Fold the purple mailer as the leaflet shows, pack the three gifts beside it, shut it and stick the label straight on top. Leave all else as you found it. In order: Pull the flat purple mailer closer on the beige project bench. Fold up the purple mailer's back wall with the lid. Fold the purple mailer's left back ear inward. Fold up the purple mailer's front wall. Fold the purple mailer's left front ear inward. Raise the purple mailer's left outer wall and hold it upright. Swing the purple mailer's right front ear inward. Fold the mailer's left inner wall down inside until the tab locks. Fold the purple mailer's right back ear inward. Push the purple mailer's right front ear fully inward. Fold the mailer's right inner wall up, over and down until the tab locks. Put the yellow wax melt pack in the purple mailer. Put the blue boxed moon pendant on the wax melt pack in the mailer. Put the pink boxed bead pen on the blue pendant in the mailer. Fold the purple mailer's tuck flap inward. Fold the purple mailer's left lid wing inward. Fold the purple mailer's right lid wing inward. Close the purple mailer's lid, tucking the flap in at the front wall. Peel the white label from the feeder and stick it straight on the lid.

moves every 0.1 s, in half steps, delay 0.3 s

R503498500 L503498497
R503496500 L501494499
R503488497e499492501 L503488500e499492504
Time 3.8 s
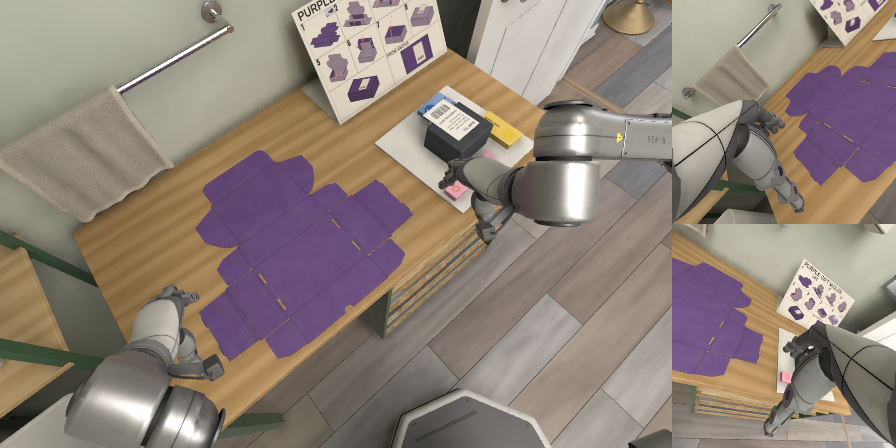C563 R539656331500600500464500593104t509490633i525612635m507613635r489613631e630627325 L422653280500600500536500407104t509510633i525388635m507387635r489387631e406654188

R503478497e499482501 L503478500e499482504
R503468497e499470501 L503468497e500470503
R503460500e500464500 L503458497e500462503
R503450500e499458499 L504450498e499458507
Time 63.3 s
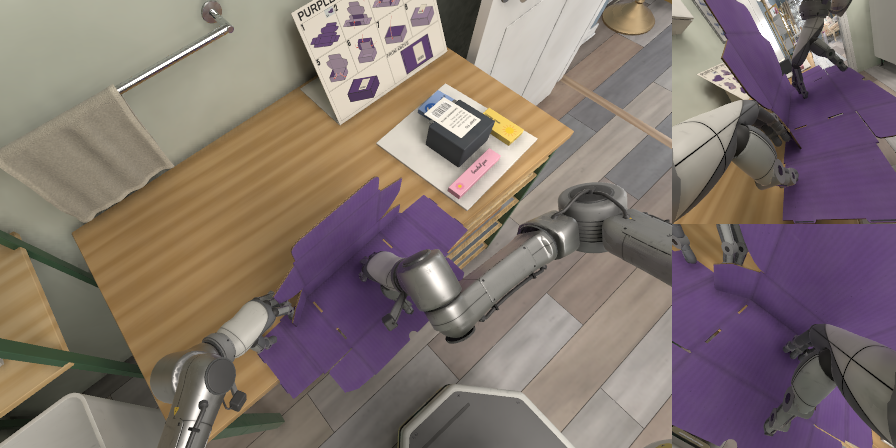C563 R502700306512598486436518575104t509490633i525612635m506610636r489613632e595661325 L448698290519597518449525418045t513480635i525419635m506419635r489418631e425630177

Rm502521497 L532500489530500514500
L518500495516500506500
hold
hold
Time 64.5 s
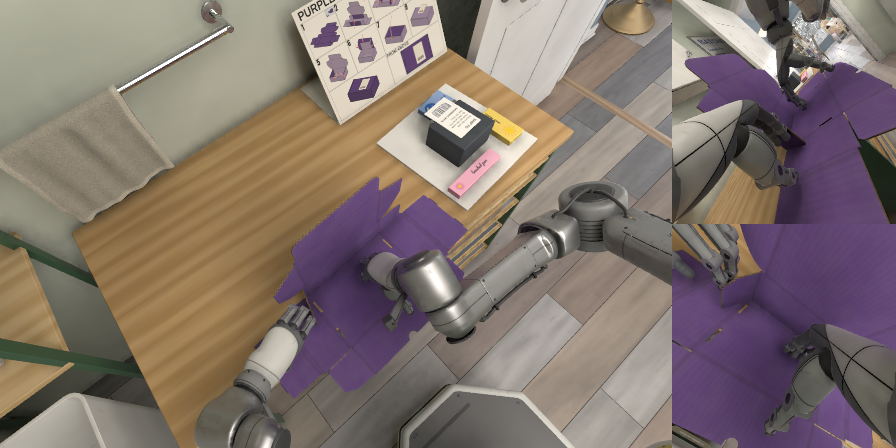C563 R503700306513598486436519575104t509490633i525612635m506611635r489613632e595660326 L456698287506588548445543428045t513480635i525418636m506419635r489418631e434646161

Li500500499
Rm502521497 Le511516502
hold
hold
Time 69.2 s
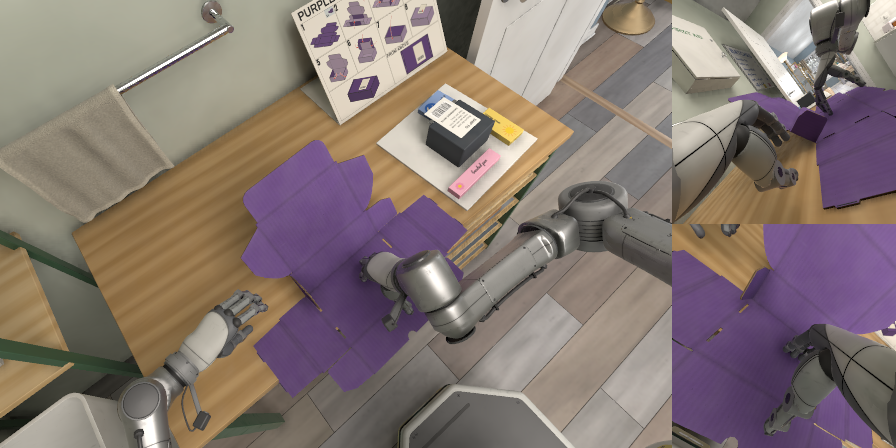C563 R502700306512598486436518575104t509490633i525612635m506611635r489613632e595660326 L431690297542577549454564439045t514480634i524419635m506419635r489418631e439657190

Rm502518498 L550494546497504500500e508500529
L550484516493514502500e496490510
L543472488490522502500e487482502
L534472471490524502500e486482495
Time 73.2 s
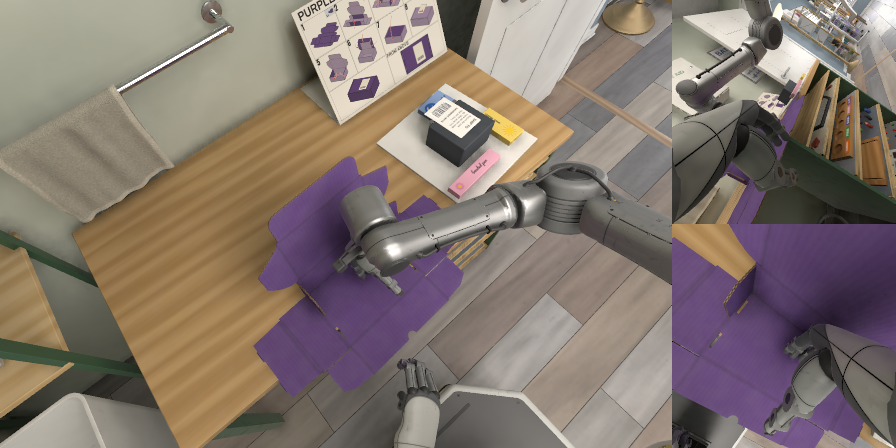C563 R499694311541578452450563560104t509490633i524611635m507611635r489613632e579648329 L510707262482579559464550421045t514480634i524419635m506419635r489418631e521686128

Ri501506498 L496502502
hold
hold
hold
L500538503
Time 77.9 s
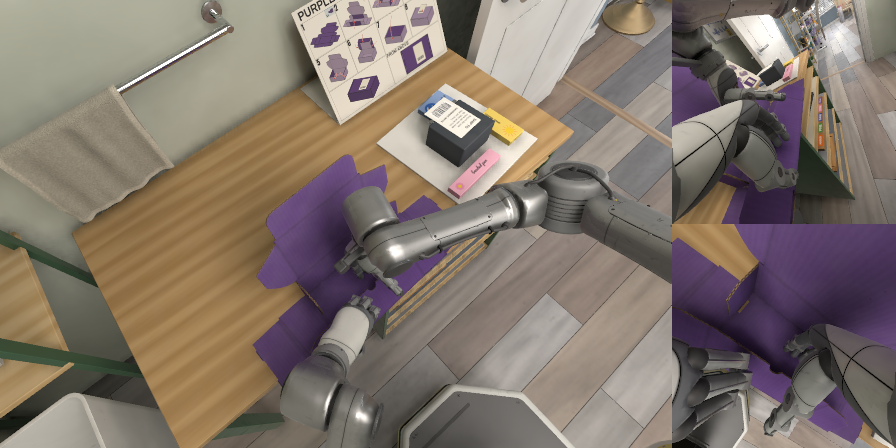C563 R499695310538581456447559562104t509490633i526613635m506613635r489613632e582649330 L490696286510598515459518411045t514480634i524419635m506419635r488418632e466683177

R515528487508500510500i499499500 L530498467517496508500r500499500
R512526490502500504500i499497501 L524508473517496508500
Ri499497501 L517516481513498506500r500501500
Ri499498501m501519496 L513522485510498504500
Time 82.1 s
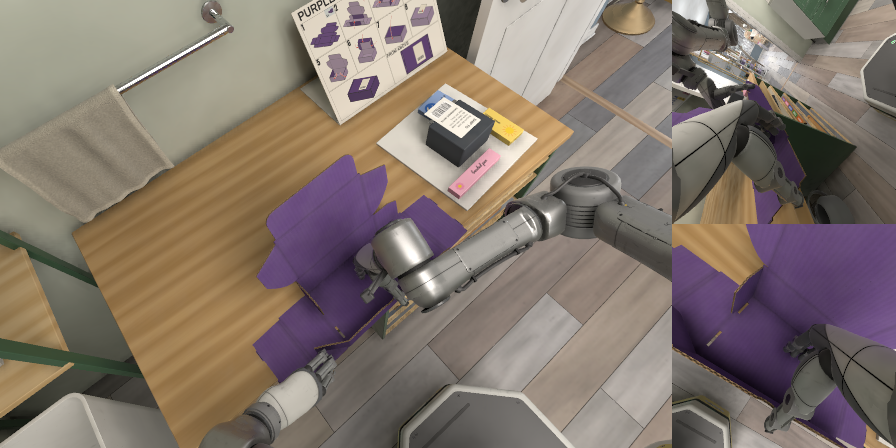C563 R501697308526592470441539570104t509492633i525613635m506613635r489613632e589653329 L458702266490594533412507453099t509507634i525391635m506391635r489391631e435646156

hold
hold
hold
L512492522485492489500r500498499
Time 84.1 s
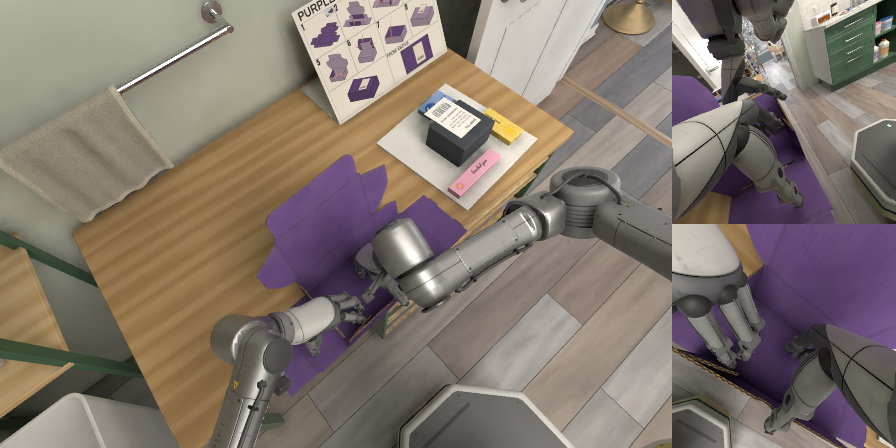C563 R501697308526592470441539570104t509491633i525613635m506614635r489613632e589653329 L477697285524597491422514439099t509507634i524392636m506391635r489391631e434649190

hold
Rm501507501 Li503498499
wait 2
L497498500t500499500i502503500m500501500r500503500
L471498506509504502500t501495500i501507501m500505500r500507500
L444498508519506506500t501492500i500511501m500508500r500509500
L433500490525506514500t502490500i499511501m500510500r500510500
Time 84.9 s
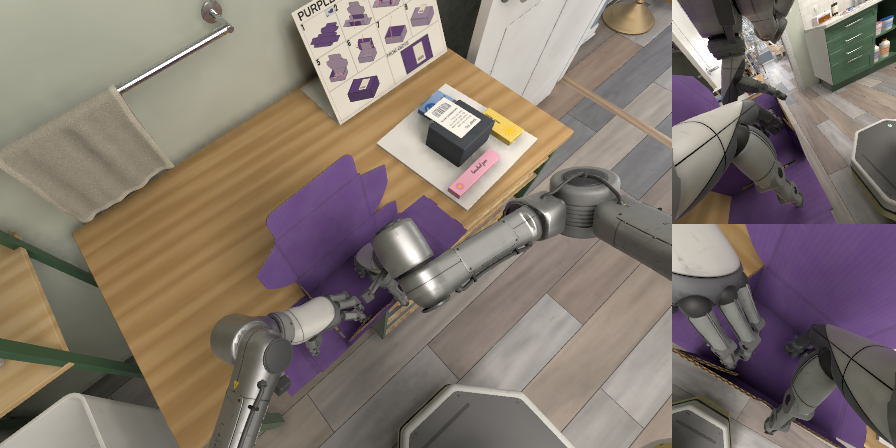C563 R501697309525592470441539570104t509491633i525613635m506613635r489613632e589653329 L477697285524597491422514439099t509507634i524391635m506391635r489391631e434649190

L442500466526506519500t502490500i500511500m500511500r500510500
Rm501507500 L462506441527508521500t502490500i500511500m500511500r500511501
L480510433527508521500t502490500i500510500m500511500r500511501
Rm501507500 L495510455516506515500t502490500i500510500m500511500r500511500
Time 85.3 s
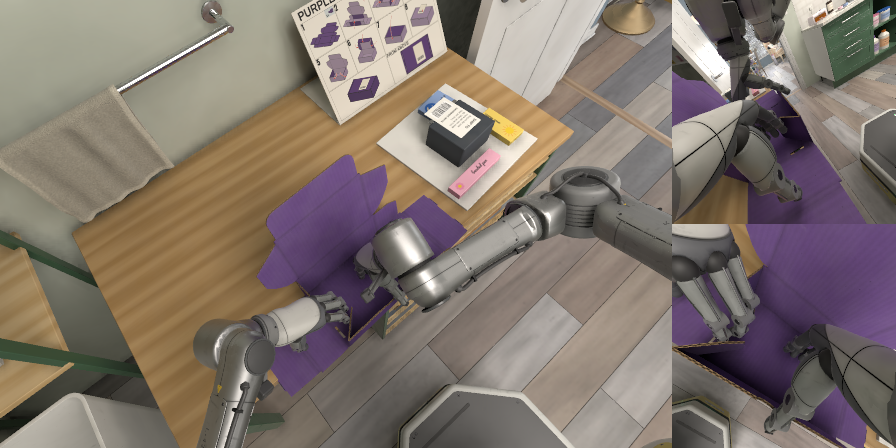C563 R500697309525592470441539570104t509492633i525613635m507613636r489613632e589653329 L466697285518598503419516443078t511497634i525403636m506401635r489402631e432647183

Lt502491500i500505500m500505500r500505500
L501500501t500497500i500504500m500505500r500504500
Lt500497500r500502500
Rm501506501 Lt500498500i500503500m500502500
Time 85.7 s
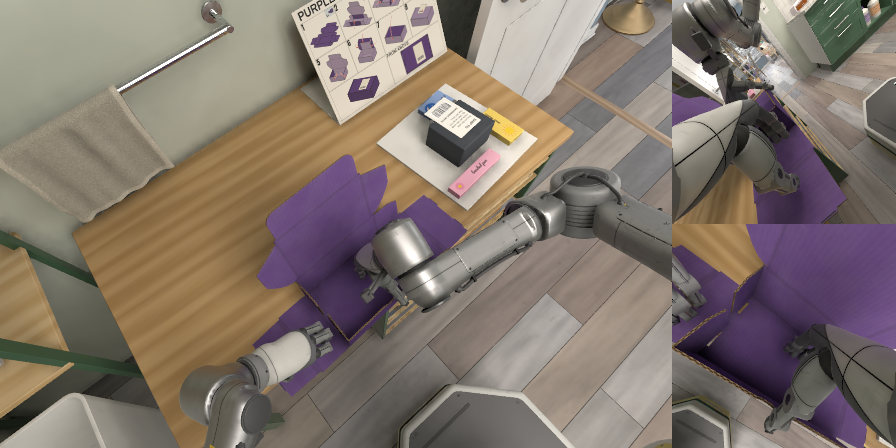C563 R501697308526592470441539570104t509492633i525613635m506614635r489613632e589653329 L461698275506598517415515450052t513484634i525417636m506415635r489416631e432647170

L504498490503496494500t501489499i500506499m500503499
L505492464507482477500t500499500i500499500m500501500
L508492437514470461500i500498500
L510496420519466455500
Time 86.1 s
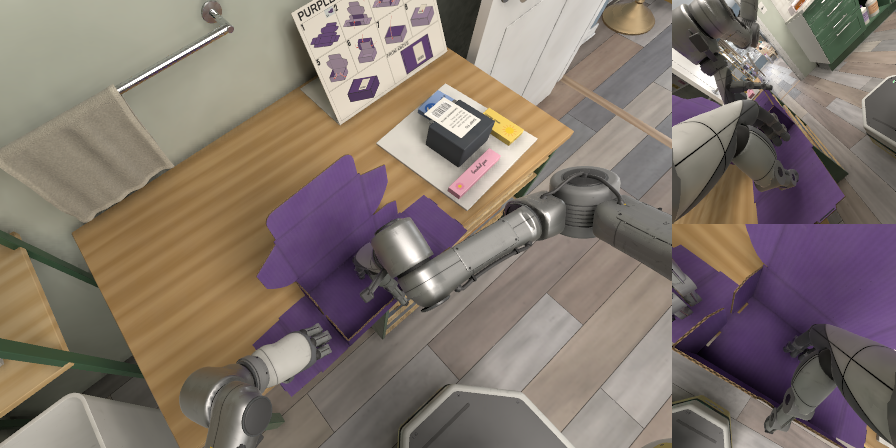C563 R501697309526592470441539570104t509492633i525613635m507613635r489613632e589653329 L461698275507598517415515450045t514480634i525420636m506418635r489418631e433647169

L513508412523468456500
L515524406529472462500
L513544409532476467500
L509564427530480473500
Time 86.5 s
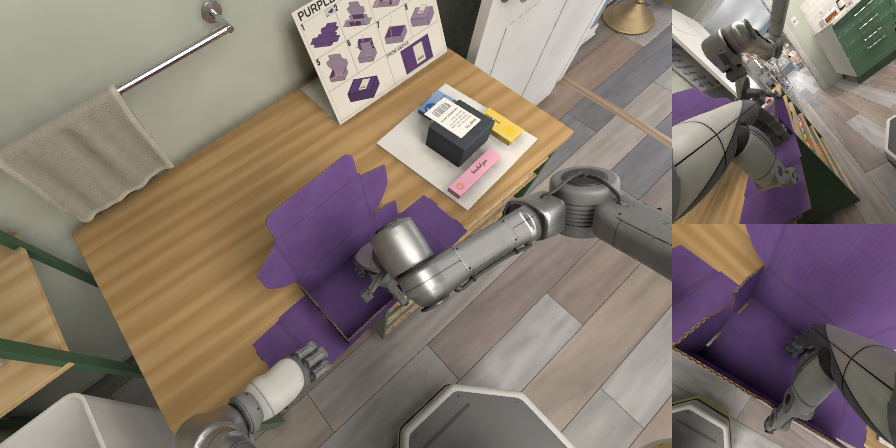C563 R500697309526592470441539570104t509492633i525613635m506613635r489613632e589653329 L464697262527591531433541438044t514479634i525419636m506419635r489418631e441649144

L506582454526484478500
L502594483519490485500
L499596501512494490500e548568536
L495592512505498494500
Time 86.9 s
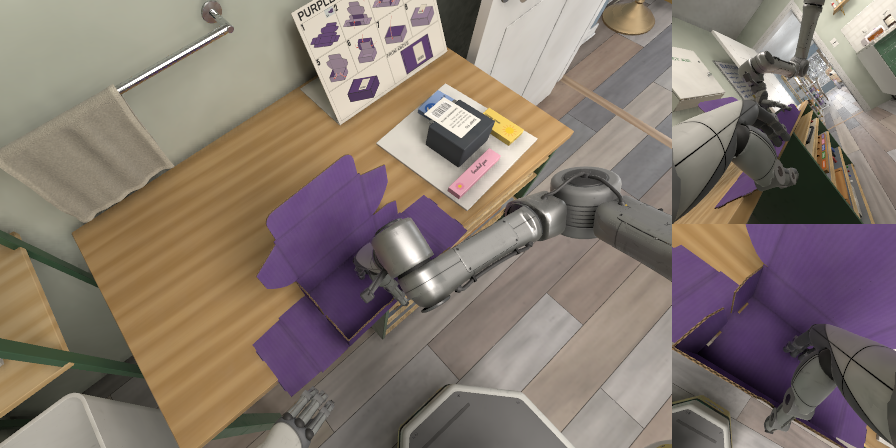C563 R501697308526592470441539570104t509492633i525613635m507614635r489613632e589653329 L466706246539575554455566440044t514480634i525419636m506419635r489418631e462663128

L490580520501500499500
L479556535500500500500
L470532548
L466512555
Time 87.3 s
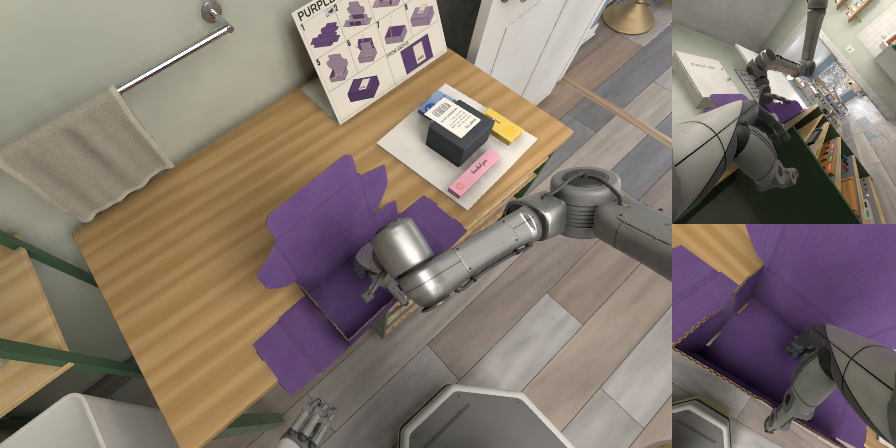C563 R500697309526592470441539570104t509492633i525613635m506613635r489613632e589653329 L466725247542567562463574445044t514480634i525419636m506419635r489418631e470675137

L471494550e472500545
L483464531500498506500e476486508
L494442513500498508500
L499432504500500508500
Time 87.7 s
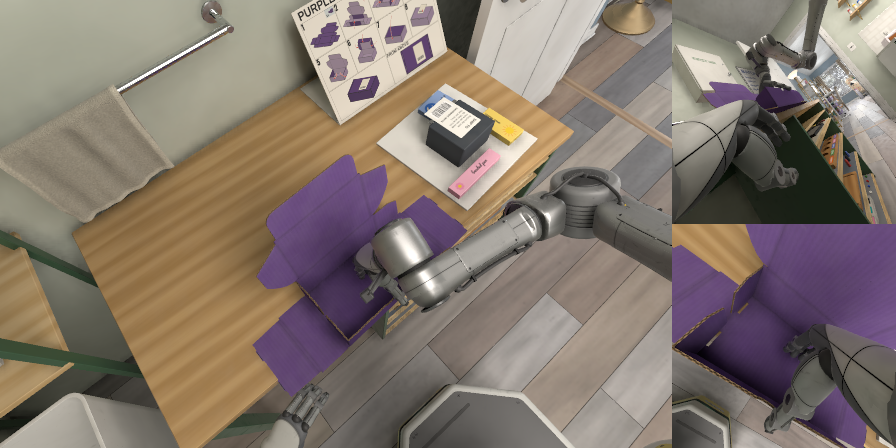C563 R500697309526592470441539570104t509492633i525613635m507613635r489613632e589653329 L459731257542566562463575445044t514480634i525419636m506419635r489418631e466678149

L500430506499506510500
L500430508499516513500
L498430514498526514500m500499500e443458515
L495430517497536516500e430452539
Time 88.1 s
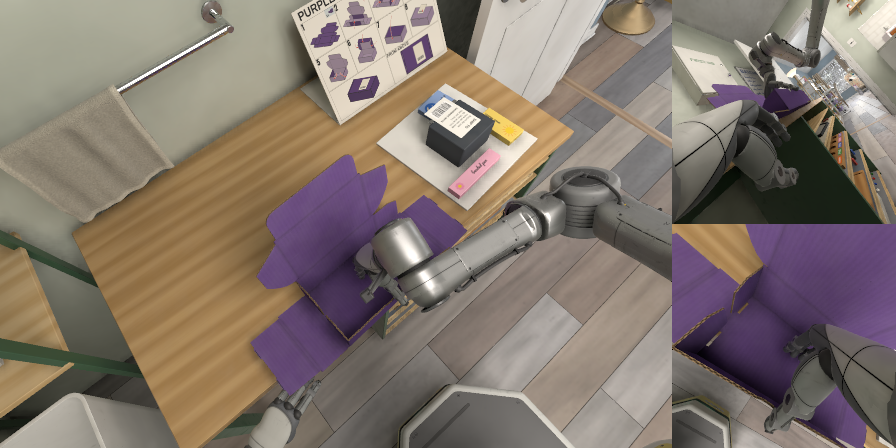C563 R501697309526592470441539570104t509492633i525613635m507613635r489613632e589653329 L458719259538569562459573445044t514480634i525419636m506419635r489418631e462673144

L491432524494538516500
L488436535491528513500m500498500
L485442546489516509500
L484446553489506506500
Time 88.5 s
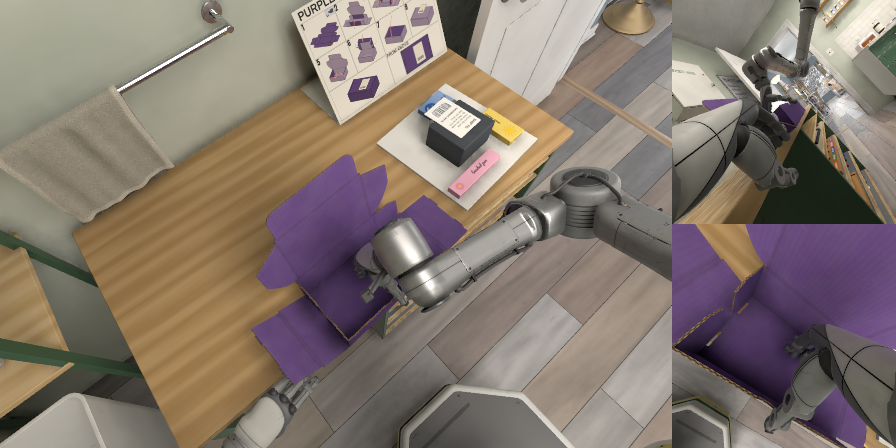C563 R500697309526592470441539570104t509492633i525613635m506613635r489613632e589653329 L457706262542574552441566454044t514480634i525419636m506420635r489418631e449664151

L486450557487500505500t500502500i500497500m501496500r500497500
L490450559485496505500t499506500i500494500m501492500r500494500
L501450555483494504500t499509500i500491500m500488499r500491500
L516450547485494502500i500493500m500488499
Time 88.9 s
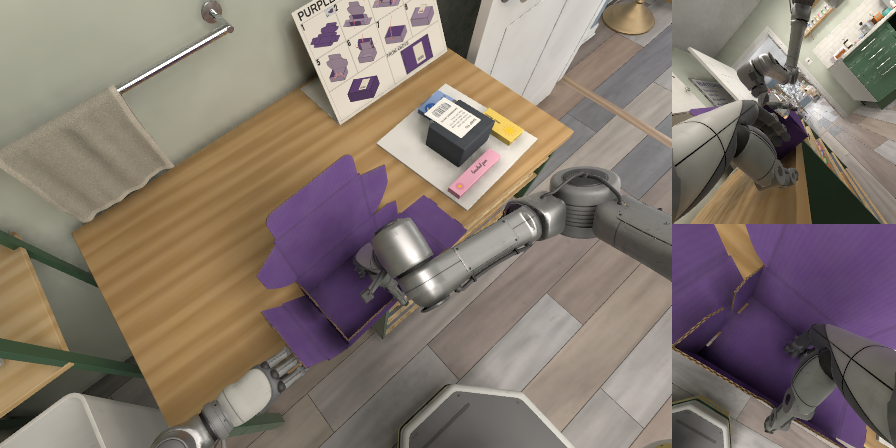C563 R500697309526592470441539570104t509492633i525613635m506613635r489613632e589653329 L454694271542580542432559455045t514480634i525419636m506418635r489418631e441657162

Rm501506500 L530456544487494502500t500501500i500500499m499496500r500500499e477472531
L539468546492496500500t500501500i500499500m500497500r500499500
L536480541t499504500i500496500m499495500r500496500
L522490523
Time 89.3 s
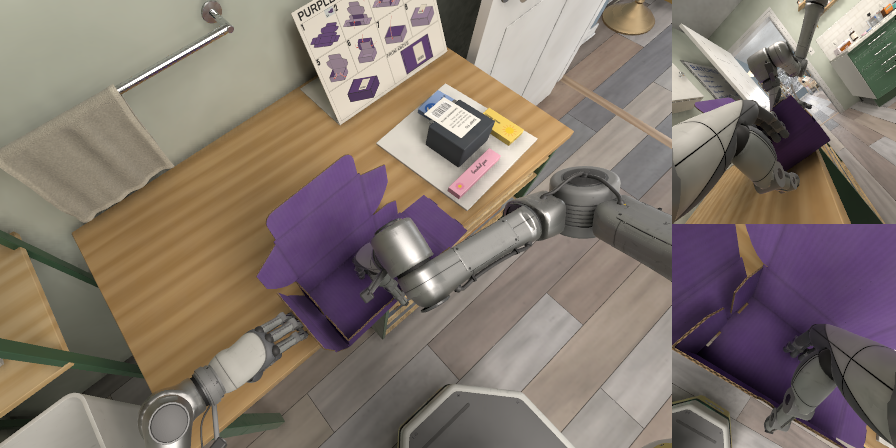C563 R500697309526592470441539570104t509492633i525613635m506613635r489613632e589653329 L455685281539586534433551447063t512488634i525410636m507407635r489409631e435651170

L509496508
hold
Rm501506501 Lm500500501
hold
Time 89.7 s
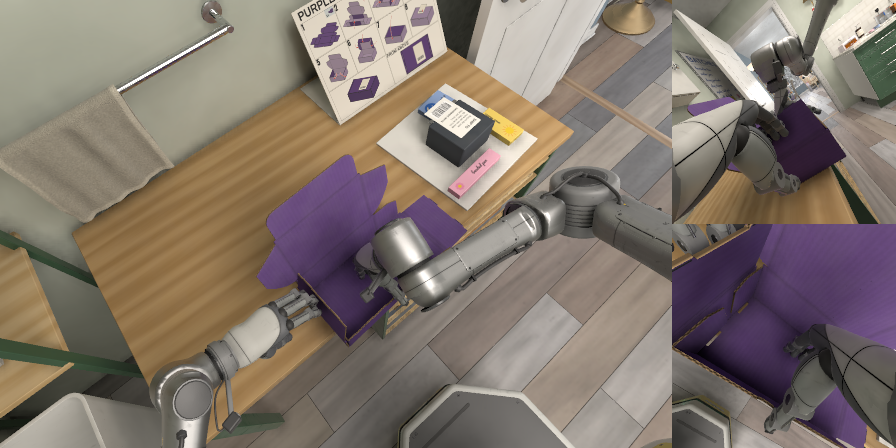C563 R501697309526592470441539570104t509492633i525613635m507613635r489613632e589653329 L460681288538587532433550445070t512491634i525407635m506403635r489406631e434651174

Lt500502500i500498500m501500501r500498500
L506492505504500496500t499505500i500494500m501496500r500495500
L510486512511500488500t500502500i500498500m501499500r500498500
Rm501505502 L515490519513500485500t500501500i500499500m500498500r500499500
L521502522511500485500m500499500
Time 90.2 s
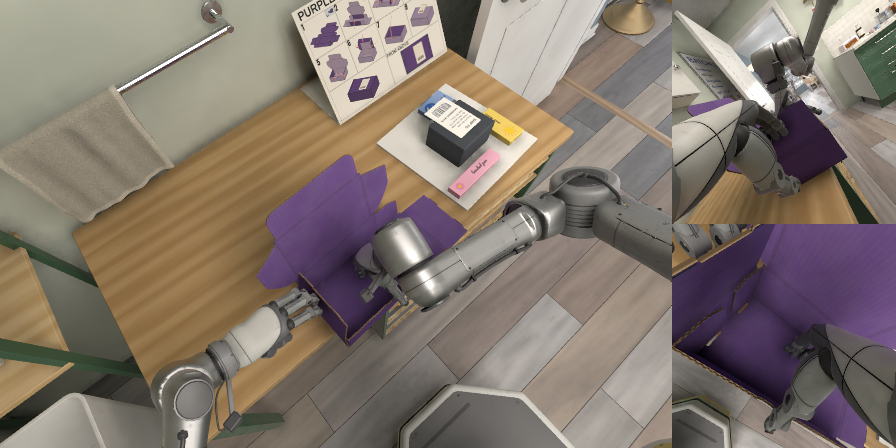C563 R501697309526592470441540570104t509492633i525613635m506613635r489613632e589653329 L460681288539586533434551445072t511493634i525406635m506403636r489405631e435651174

L522512523509500487500m500499500
L524518522509500490500i500501500r500501500
Rm501506501 L524522519508500491500t501496500i500504500m500504500r500505500
L521524516507500493500t501495500i500506500m499506500r500506500
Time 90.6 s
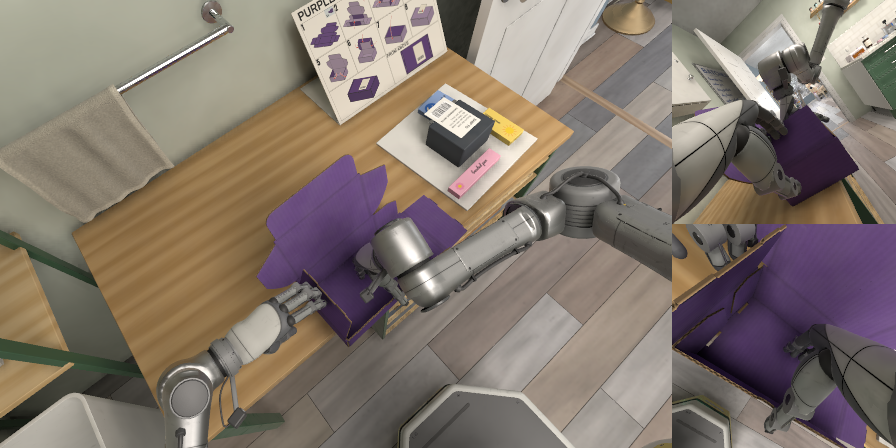C563 R500697309526592470441539570104t509492633i525613635m506613635r489613632e589653329 L464679291547579539439561449075t511495634i525404635m507403635r489403631e439657177

L516526515t501492500i500508500m500509500r500508500
L512526511499500501500t501491500i500505500m500511500
L503524503504500496500t501491500i500505500m500510500r500505500
L496518496515500484500t501497500i500505500m500505500r500505500
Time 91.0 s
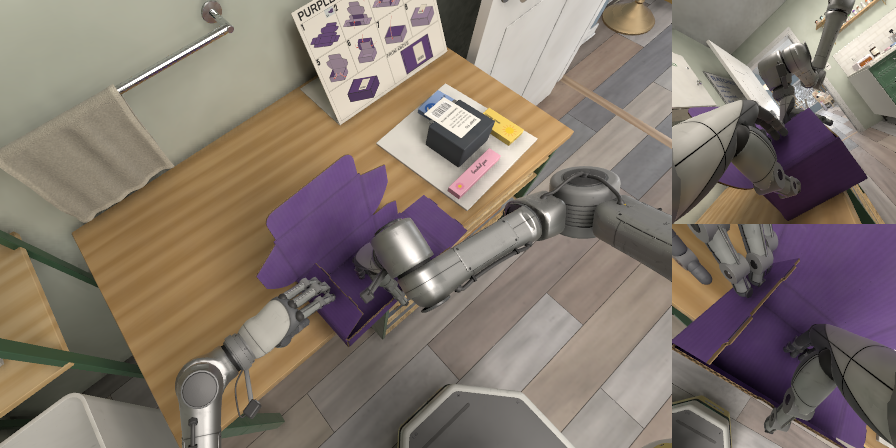C563 R500697309526592470441539570104t509492633i525613635m506613636r489613632e589653329 L468684295552573544444568453067t512491634i525409635m507406635r489408631e443663180

L494512495513498482500t500497500m500505500e523526502
L497506497t500495500i500504500m500503500r500503500
L500502500501500499500t501482497i499509499m500507499
Rm501506500 Lt502472493i499516497m499511498
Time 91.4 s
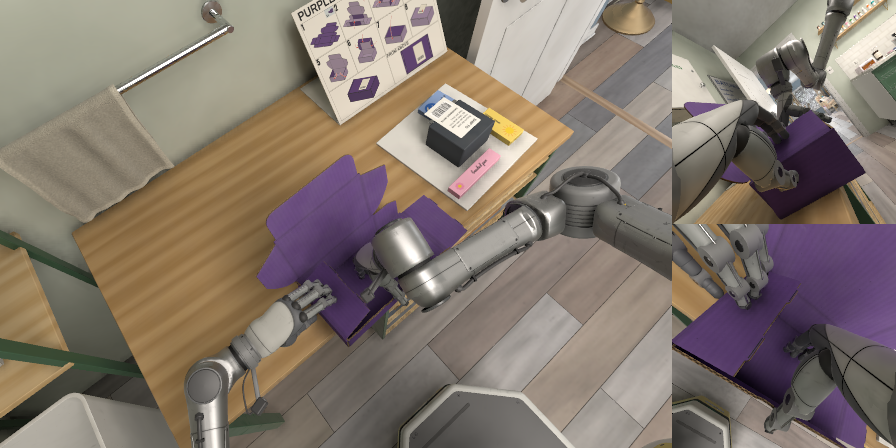C563 R501697309525592470441539570104t509492633i525613635m506613636r489613632e589653329 L468687295557566548449575458052t513483634i525416635m507413635r489415631e447668180

Lt499505500i500499500m500503500
hold
Lt496520503i501493501m500496501
Lt499507501m500496501
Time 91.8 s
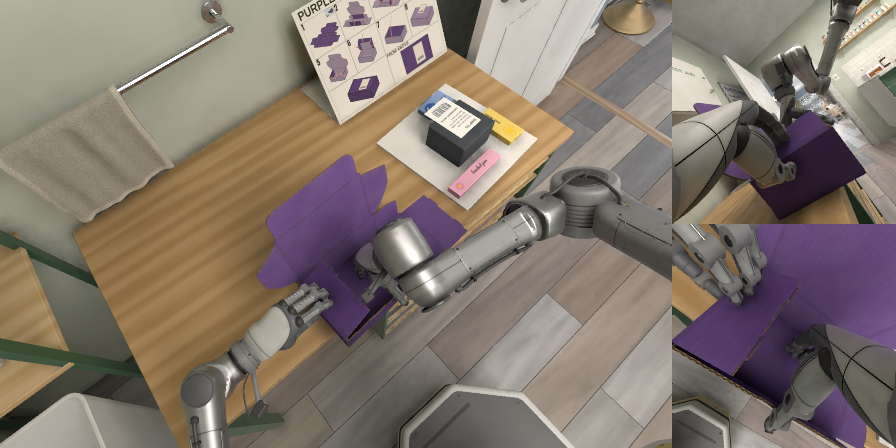C563 R501697309526592470441539570104t509492633i525613635m507613635r489613632e589653329 L468687295558564550451577459024t517462631i524423635m506421634r489417631e448668180

L501502501499500501500t500502500i500499500m500495501r500499500
L499502499497500503500t499503500i500497500m500492501r500496500
L494504495496500504500m500492501
L494504492m500493501
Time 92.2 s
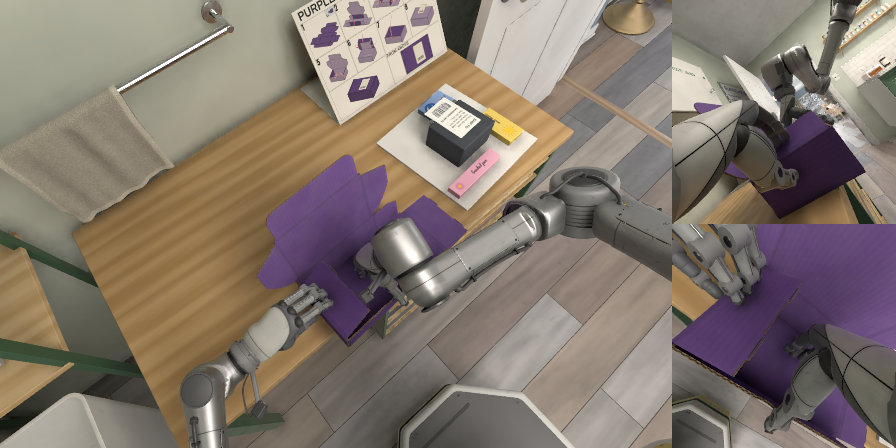C563 R501697309526592470441539570104t509492633i525613635m506613635r489613632e589653329 L468688295558564549450576459048t513482634i525417636m506419635r489417631e447668180

Rm501505501 L495504493
L497502497
hold
L501500501m500502500
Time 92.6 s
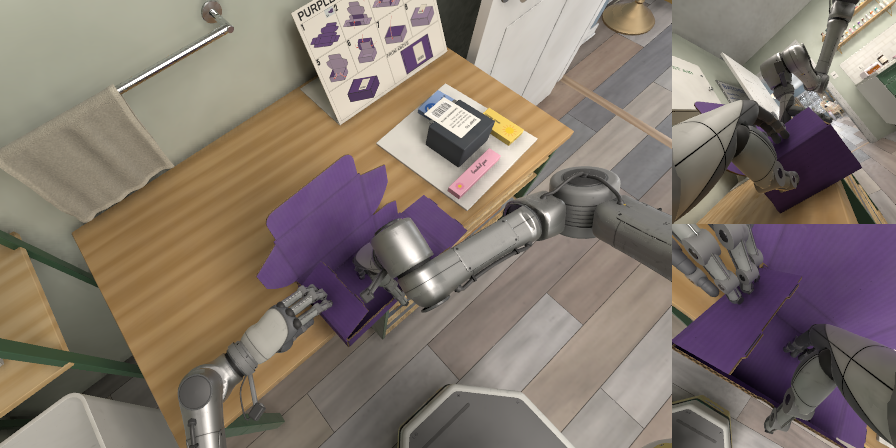C563 R501697309526592470441539570104t509492633i525613635m506613635r489613632e589653329 L466688294557566549449575458057t513485634i525413636m506410635r489413631e447667179

Li499501500m500503500
L504500504496500504500t501497500i499503500m500502500r500502500
L513500512487500515500t501495500i500505500m500505500r500505500
L522502520476500527500i500505500m500507500
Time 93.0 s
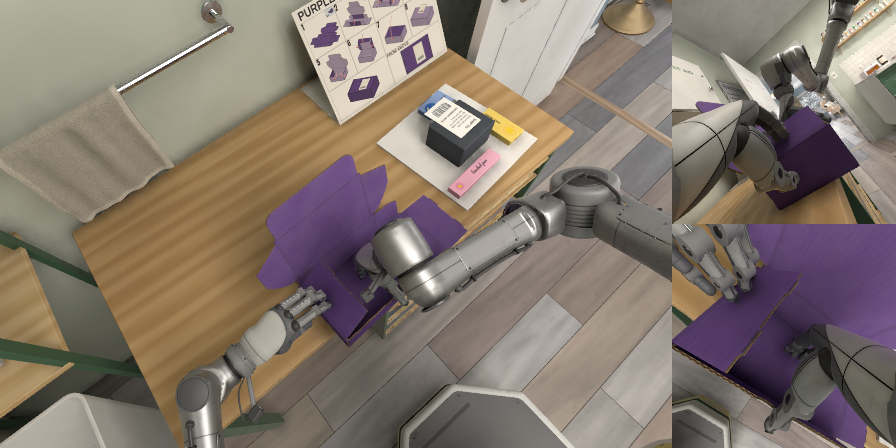C563 R501697309526592470441539570104t509492633i525613635m506613635r489613632e589653329 L466688293557566549449575458058t513485634i525413636m507408636r489413631e447667179

L525506523467500540500t501496500i500505500r500505500
L522510517467500540500i500504500m500506499
Rm501505502 L513508509479500527500t500499500i500501500m500501500r500503500
R507520495 Lt500495499i500503499m500501499
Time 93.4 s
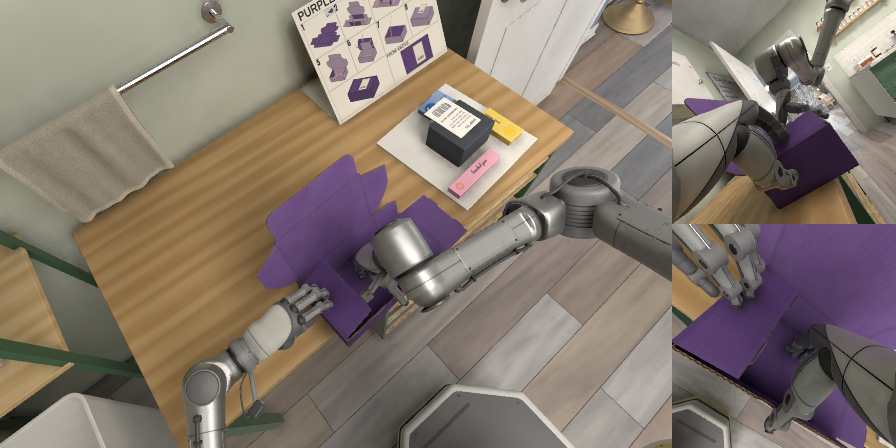C563 R500697309526592470441539570104t509492633i525613635m506613635r489613632e589653329 L468689295548578540440563450049t513480634i525417635m507414636r489418631e441660181

Lt500495499
Lt500496500i500503500m500501500
Lt499499500
Lt499500500
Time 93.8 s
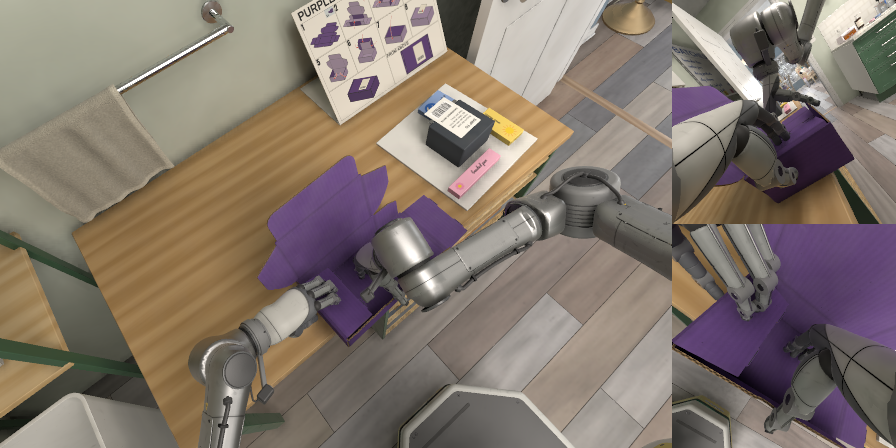C563 R500697309526592470441539570104t509492633i525613635m507613636r489613632e589653329 L470690297535589530432546443043t514477634i525419635m507416635r489421631e437655183

Lt499500500
Rm501506500 L503508503492500509500t499500500
L509512505480500522500t499500500
L510512507479500527500t499499500e477462531
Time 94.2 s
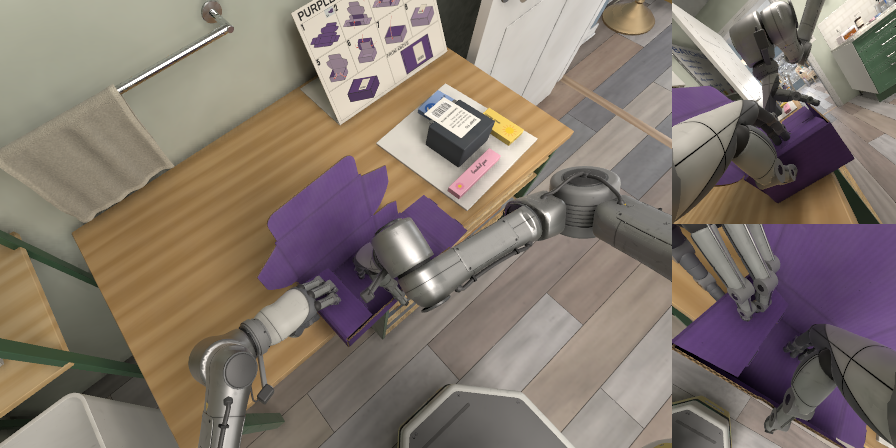C563 R500697309525592470441539570104t509492633i525613635m507613636r489613632e589653329 L470690297535589530432546443041t514475633i525419635m507417635r489421631e437655183

L507508504487500518500t499499500
Lt499500500
Lt499500500
Lt499500500
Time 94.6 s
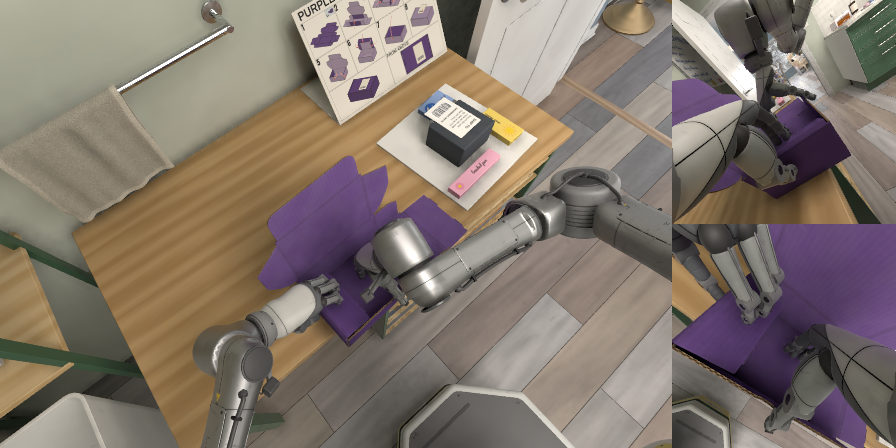C563 R501697309526592470441539570104t509492633i525613635m507613635r489613632e589653329 L470692297523595520427531439040t515474634i525419635m507417635r489421631e434649187

L503510503493500507500t499500500
L506518505483500519500t499500500
L510522507476500527500t499500500
L510526507474500528500t499500500r500501500
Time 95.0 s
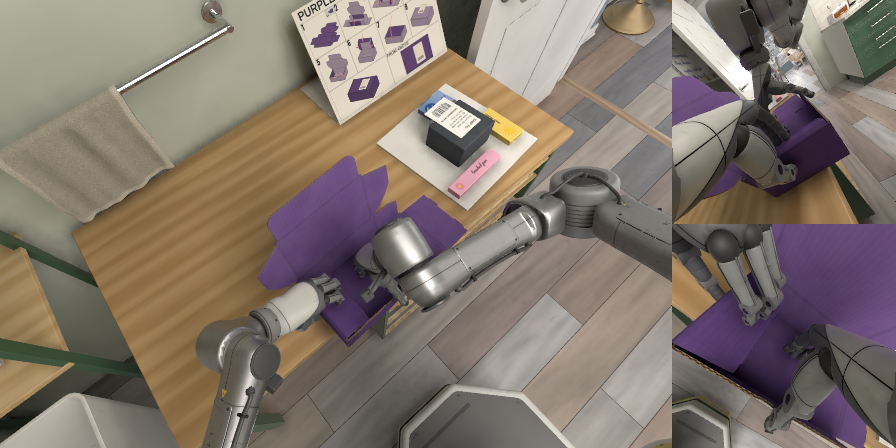C563 R501697309526592470441539570104t509492633i525613635m507613635r489613632e589653329 L470692297522596519427530439040t515474634i525419635m507417635r489421631e433649188

L507530504480500522500t499500500r500501500
L503534500487500515500t499499499
Rm500504501 L498538496t500497499
L493542493496500502500t500496499r500501500
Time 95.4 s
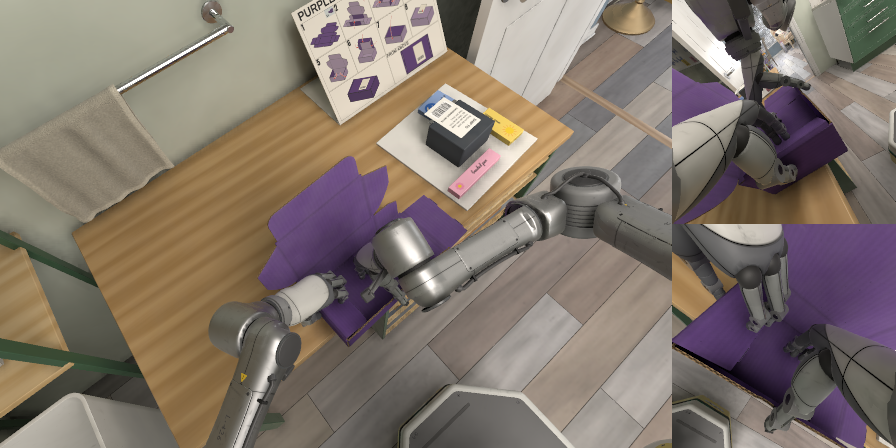C563 R501697309526592470441539570104t509493633i525613635m507614635r489613632e588653329 L472693299506600506424509436044t514476634i525418635m507415635r489421631e432645197

L491544492t500496500
Rm499503501
L494538492492498503500t500496500r500501500
hold
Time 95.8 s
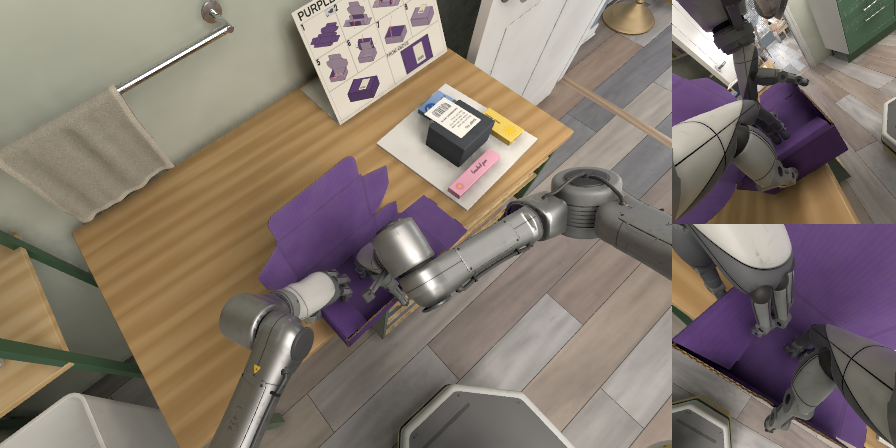C563 R501697309526592470440539570104t509493633i525613635m507614635r489613632e588653329 L472695299505600506423508436047t514479634i525416635m507414634r489420631e433646197

hold
Lr500500501
Rm500503501
L494536492
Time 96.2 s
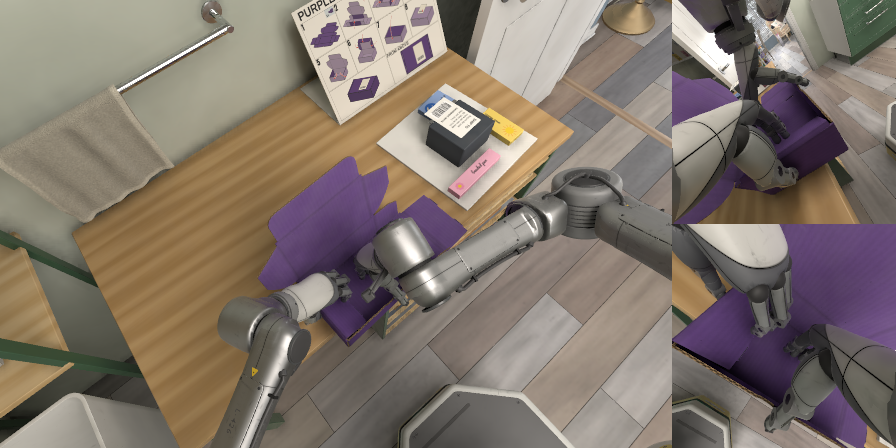C563 R501697309525592470440539570104t509493633i525613635m507614635r489613632e588653329 L472695299506600507424509436049t514479634i525415635m507413634r489417632e433646196

Rm499502501
Rm499502502 L495532493
L497524494
R506508497t500500501i500501499m499503501r500501499 L500516497
R507486495t500497499i500504498m500507499r500505497 L501510499
R522468506493504499500t499494497i500509495m500511495r500508495 L501508499
R545458525496508513500t499488494i500513493m500512493r500509495
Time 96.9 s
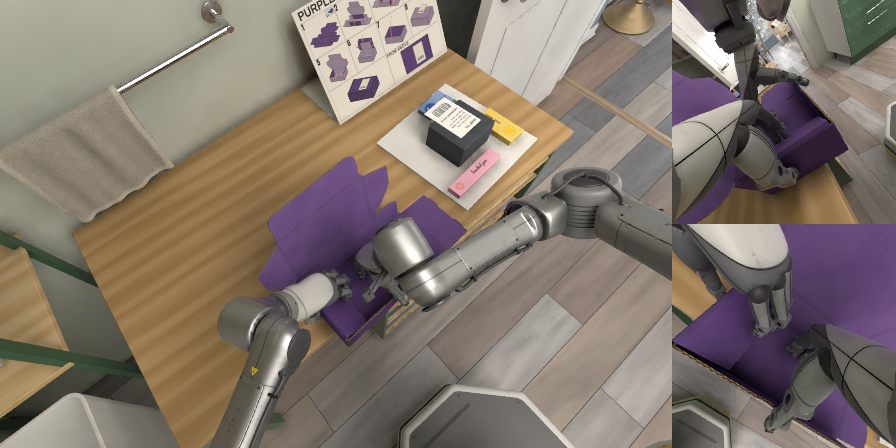C563 R501697308526592470440540570104t509492633i525612635m506614635r489613631e588653329 L472695299506600506424508436049t514479634i525415635m507413634r489417632e433646197

R573466542497512527500t498485494i500514492m500509492r500508494 L501508496t500494499r500502499
R589478554499514534500t498484493i501514489m500508492r500508494
R594490563496512537500t499487491i501512489m500508491r500512490e668504496
R591498569493508537500t499488490i500513488m500510491r500513489e671494485 Lt500493499m500502500r500499500
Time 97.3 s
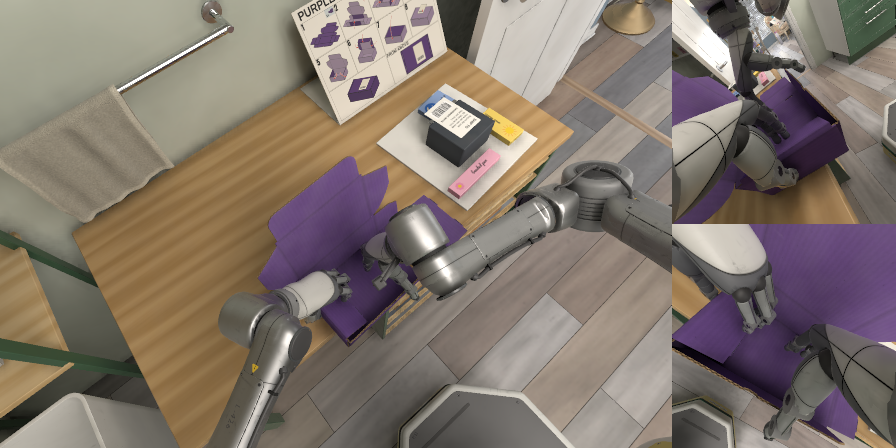C563 R508690313516593467440536572104t508481628i524622631m506627628r489623625e601653332 L472695299505600505424507436049t514480634i525416635m507414635r489418632e433646197

R584506574488502535500t499485489i500512489m500510490r500513489e663484475
R580512578483494533500i500509491m500508492r500509492e644472472 Lt500493499i499504500r500501500
R571516583485492532500i500505495e621464474
R559518584486492530500e588464480
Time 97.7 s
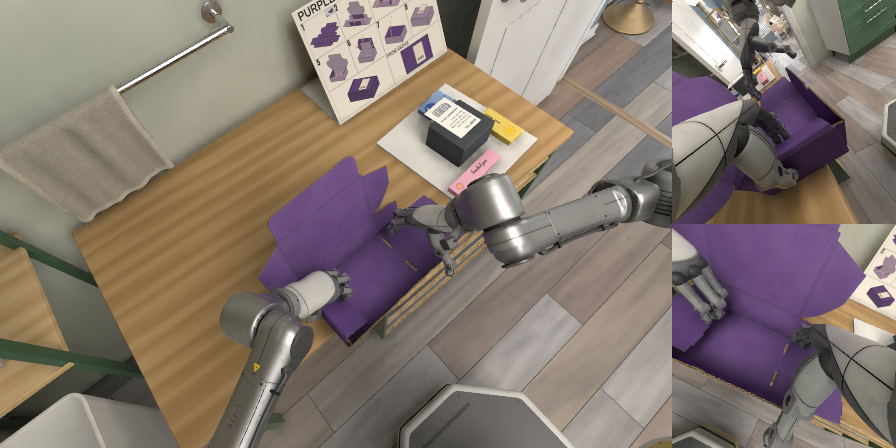C563 R526689326490592462437524574104t508482627i525637617m506638617r489638613e635652329 L473695299504600504424506435049t513481634i525416635m507414635r489419631e433645197

R529518581491492527500
R488520573501494520500
R454522553506496511500
R439524526507498507500
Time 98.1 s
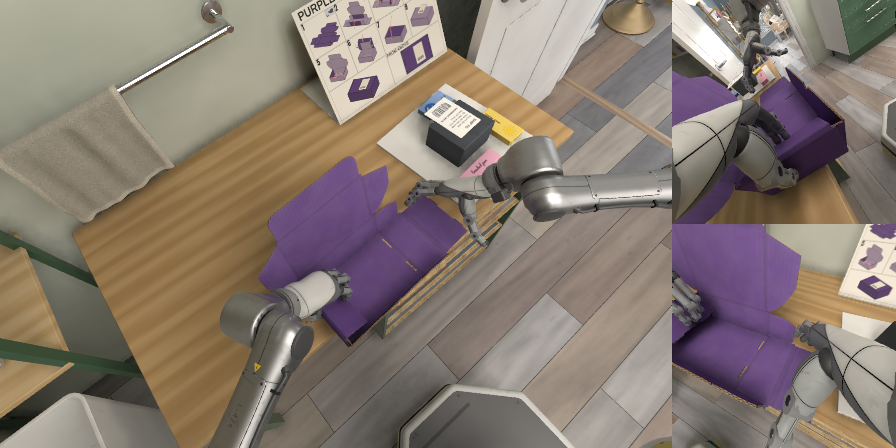C563 R537693343474584452427516567104t506461615i525642612m506643612r489643608e654645325 L473695299504600504424506435049t513481634i525416635m507414635r489419631e433645197

R446520494506498505500
R463516464504498504500
R486510447503498503500
R509506443
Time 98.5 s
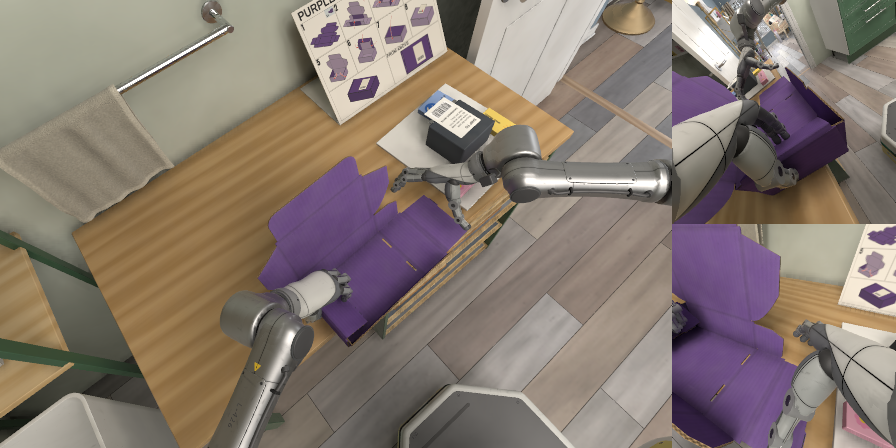C563 R527697350470584455425508565104t506461615i525642612m506643612r489643608e645650326 L473695299504600504424506436049t513480634i525416635m507414635r489419631e433645197

R519504447501502501500
R512502451501510501500
R498502455500520500500
R484502461500530500500i500498502
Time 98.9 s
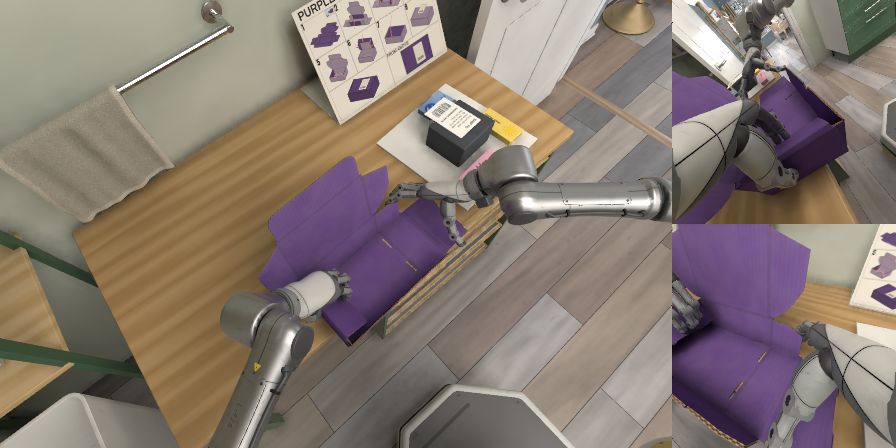C563 R527699340469584456425506565104t506461615i525643611m506643612r489643608e648655322 L473695299504600504424506436049t513480634i525416635m507414635r489419631e433645197

R473502473500528500500
R463500488499520501500i501498502
R459500501500510500500
R459502506500506500500
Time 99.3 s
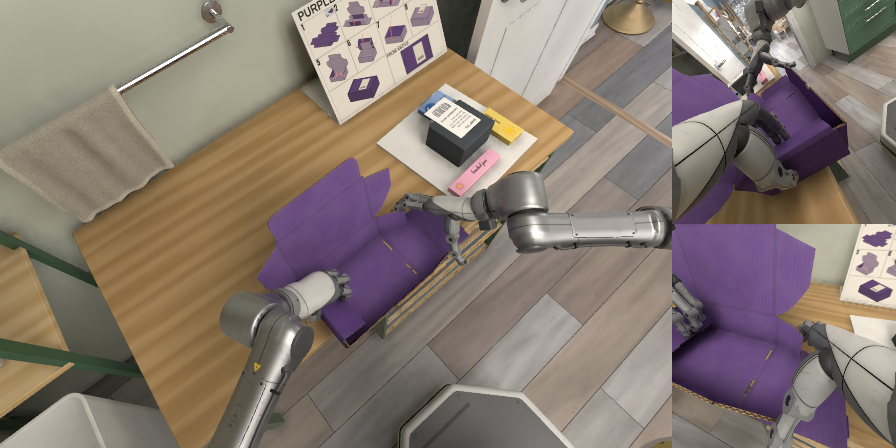C563 R524699333461584462437505578104t506461615i524643611m506643612r489643608e647666313 L472695299504600504424506436050t513482634i525418635m507415635r489420631e433645197

R469502504500504500500
R485500502
hold
Ri500500499
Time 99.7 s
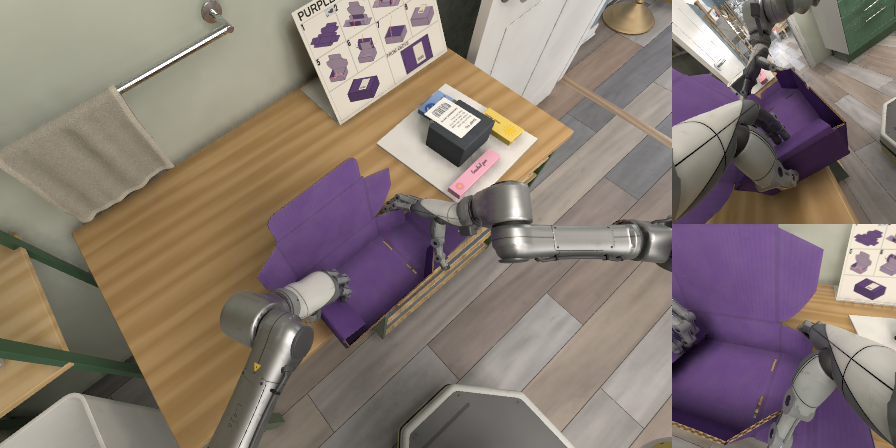C563 R517699334458584464442506581104t506461615i525642612m506643612r489643608e639670312 L472695299504600504424505436050t513482634i525418635m507415635r489420631e433645198

R499500499i500501499
R494500495500502500500t500500499 Lt501491499i500503500
R488502486500506500500 Lt501491499
R485502478500508500500 Lt501491499
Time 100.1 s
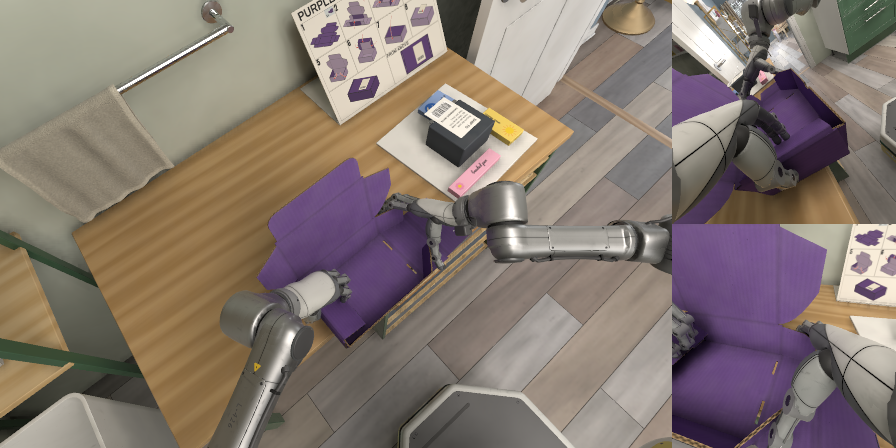C563 R516699334458584464442506581104t506461615i525642612m506643612r489643608e638671312 L472695299504600504424505436050t513482634i525418635m507415635r489420631e433645198

R483502477501508499500t500499499 Lt501491499
R483500477500508500500t500503502m500496504r500497504 Lt501491499
R485498478500508500500m500495505r500495505 Lt501491499
R491492483500510500500t501507505m500492508r500492507 L501504499501502499500t500496500i500501500m500501500
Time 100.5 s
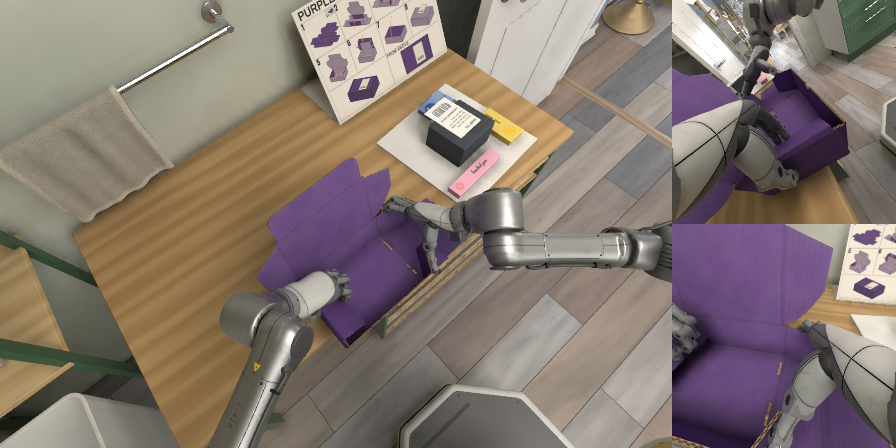C563 R514699331457584466446506584104t506462615i525643611m506643612r489643608e635674309 L472695299504600504424505436050t513482634i525418635m507415635r489420631e433645198

R498486493500510500500t501509509m500491508r500491508 L501500499504502496500t500499500i500499500m500499500
R500486497500510500500t501513511m500490509r500489509 L501496499505502491500t500498500i500498500r500499500
R499492499t501512509m500495504r500501499 L501492499507504490500
Rt501508505m500495504 L504492498505504491500t500498500i500501500m500501501r500495500
